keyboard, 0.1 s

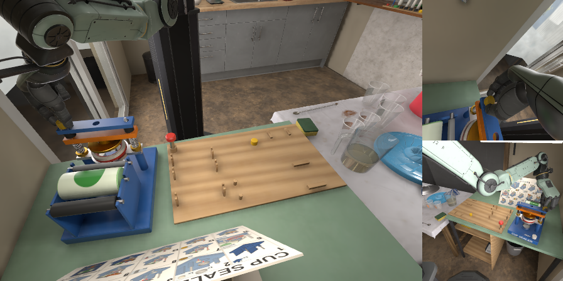R -377 296 391, 0 100 0, -86 0 52, 17, tips 18 37 149, 31 75 150, 7 71 149, -13 51 68. Camera 1328, -1 69 72, 100 1 0

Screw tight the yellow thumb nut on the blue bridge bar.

> a1 s1 q1 x15 thumb -2 -5 1 index 0 2 1 middle 0 1 0
